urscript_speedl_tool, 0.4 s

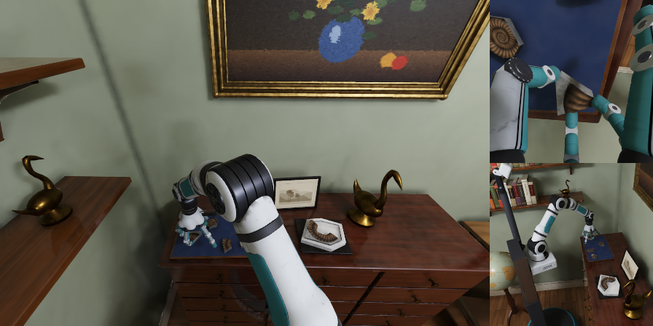R -210 733 536, 0 100 0, -76 0 -66, 56, tips 0 -35 146, 99 -32 140, 21 29 146, -21 29 146, -100 -33 140. Base. Camera 813, 0 56 83, 100 0 0

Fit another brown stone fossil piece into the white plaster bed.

speedl(in_tool([0.151, -0.203, -0.001, -0.01, -0.01, 0.75]), a=5)
rq_move(188)
set_thumb([0.000, 0.000, 0.000])
set_index([-0.009, 0.001, 0.005])
set_middle([0.000, 0.000, 0.000])
set_ring([0.000, 0.000, 0.000])
set_little([0.000, 0.000, 0.000])
set_base([0.000, 0.000, 0.000])
